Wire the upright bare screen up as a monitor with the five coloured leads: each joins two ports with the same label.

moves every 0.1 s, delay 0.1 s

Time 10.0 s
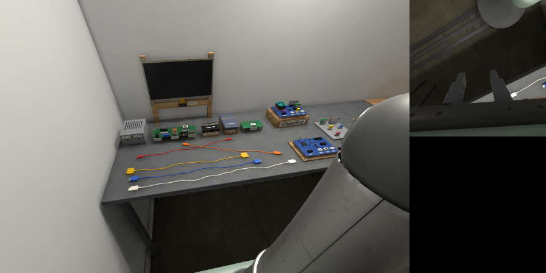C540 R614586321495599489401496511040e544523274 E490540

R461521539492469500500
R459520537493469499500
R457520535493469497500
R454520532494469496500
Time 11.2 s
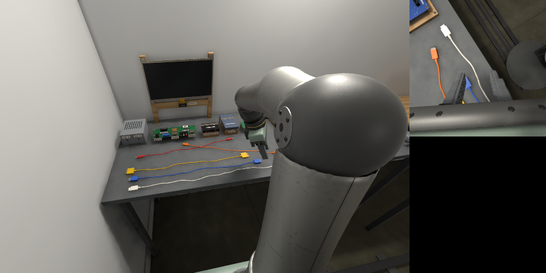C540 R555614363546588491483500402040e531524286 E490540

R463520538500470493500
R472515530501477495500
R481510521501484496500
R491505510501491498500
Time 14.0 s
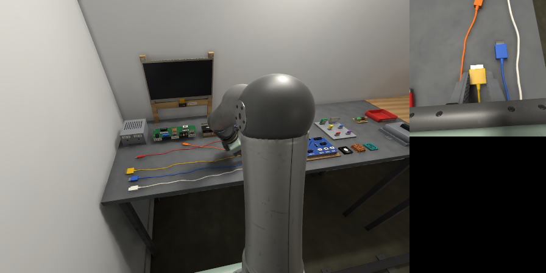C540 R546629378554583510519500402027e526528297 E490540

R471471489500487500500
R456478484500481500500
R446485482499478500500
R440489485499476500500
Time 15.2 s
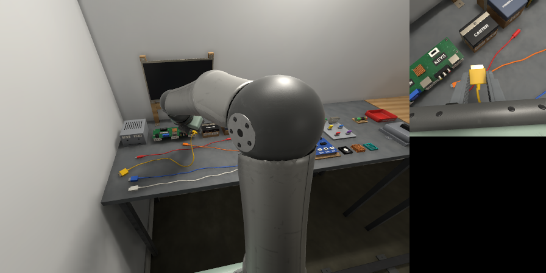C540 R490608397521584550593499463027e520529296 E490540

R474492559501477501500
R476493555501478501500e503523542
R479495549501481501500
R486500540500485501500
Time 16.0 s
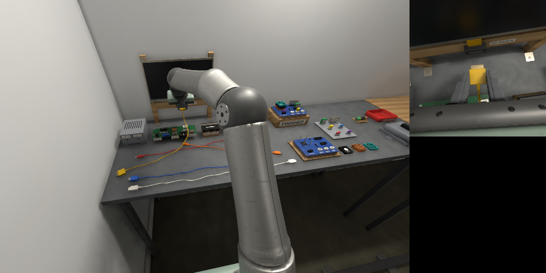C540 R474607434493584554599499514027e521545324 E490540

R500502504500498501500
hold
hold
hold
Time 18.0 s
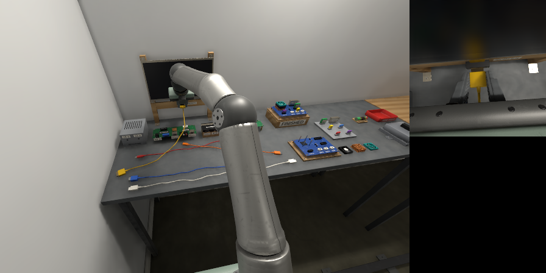C540 R473607440492587548598499517026e519552331 E490540

R500499500506500502500
R500499503505500501500
R499500507
R498500511
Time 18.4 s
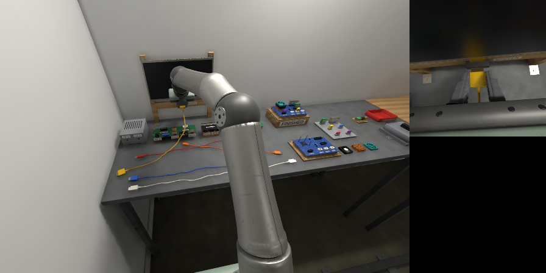C540 R473607440491584553598500517026e520550329 E490540

R498500514
hold
hold
R499502506
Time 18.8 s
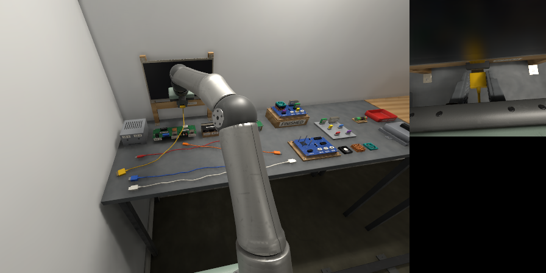C540 R473606441491586551598500518027e519552331 E490540

R500502501
R500502500
hold
hold
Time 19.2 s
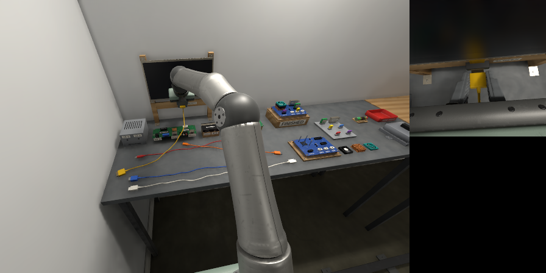C540 R473607440491584554598500518026e520550328 E490540

R500501500501500500500
R500501500503500501500
R500501499505500501500
R500500500505500501500
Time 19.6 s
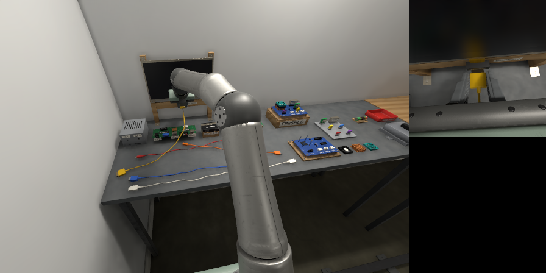C540 R473607440490581557598500517026e520548327 E490540

R499500503
R499500508
R498500511
R498500515
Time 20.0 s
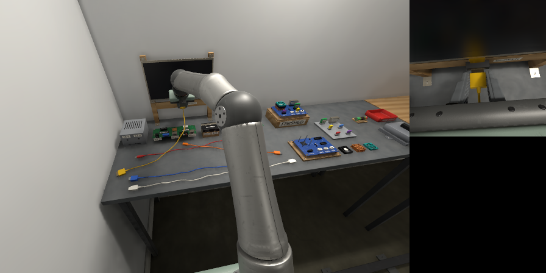C540 R473607441490582556598500518026e520549328 E490540

hold
R498502513
R499503506
R500503501
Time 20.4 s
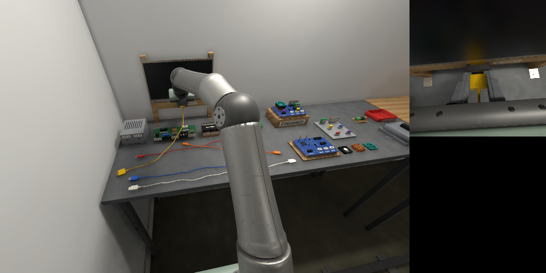C540 R473606441490581557598500518026e520549328 E490540

R500503500
hold
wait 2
R500500500
R500500500501500500500
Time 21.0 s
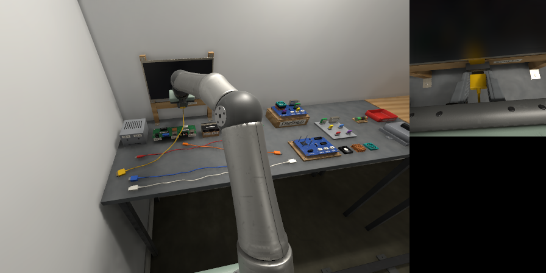C540 R473607441489580559598500517026e520548326 E490540

R500500504
R499500508
R498500512
R497500516
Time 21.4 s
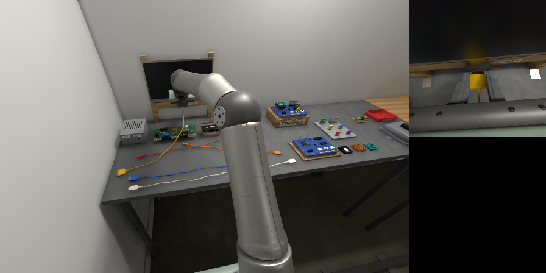C540 R473607441490581557598500517026e519549328 E490540

R497501516
R498503513
R499503506
R501503499
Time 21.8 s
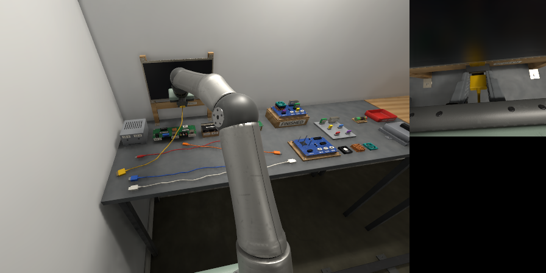C540 R473607442490582557598500517026e519549328 E490540

R501503497
hold
hold
hold
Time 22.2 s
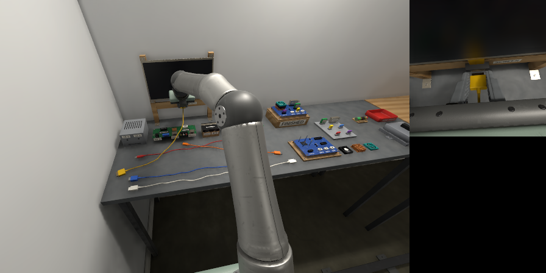C540 R473607441489580560598500517026e520547326 E490540

hold
R500500494
R501501489502500500500
R501501491504500500500
R500502495505500501500
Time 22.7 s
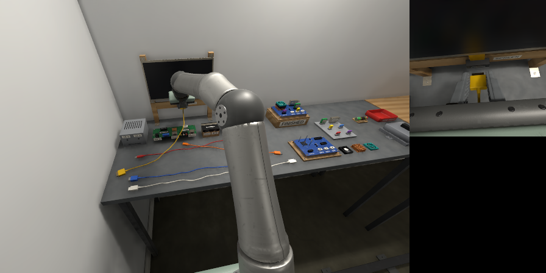C540 R473608438489578561598500518026e520544322 E490540

R500501498504500501500
hold
hold
hold
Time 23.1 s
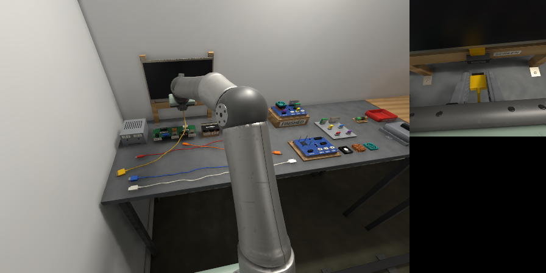C540 R473608437489575565598500518026e520543321 E490540

R501500502503500501500
R501499503507500501500
R501499503508500501500
R500499503508500502500
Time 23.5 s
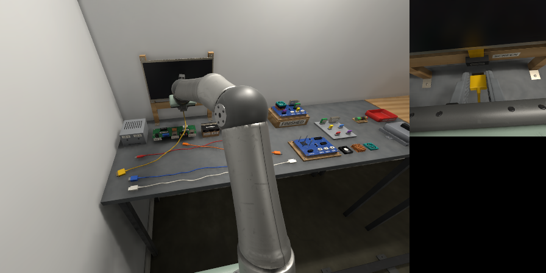C540 R474608438488570571598500518026e519541319 E490540

R501498503508500502500
R501498503508500502500e494497494
R500499505
R499500507
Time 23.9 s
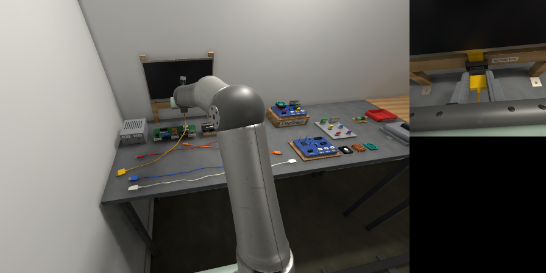C540 R474607439486562577598501518026e517540316 E490540

R498500510
R498500512
R497500517
R496500521
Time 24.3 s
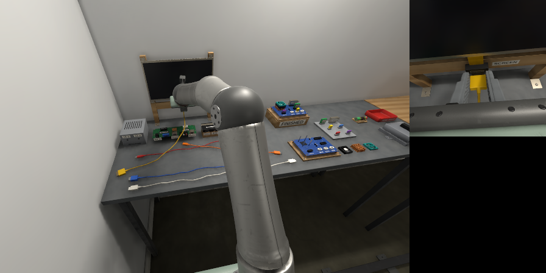C540 R473607442487565575598500518027e518542320 E490540

R497502520
R498505515
R499505508
R500505501
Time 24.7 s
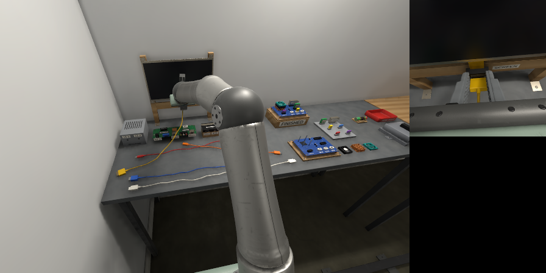C540 R473606443486564576598500518027e518542320 E490540

R501505499
hold
hold
hold
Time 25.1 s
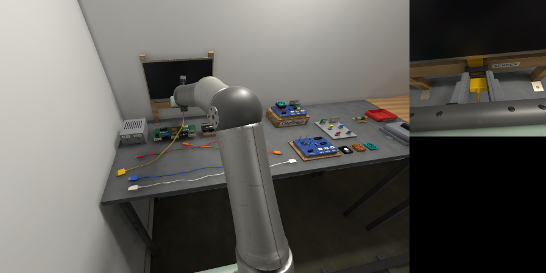C540 R473607442486562577598501518027e517542318 E490540

R503498489500501500500
R507497477500502500500
R515497470500506500500
R526500469499512500500
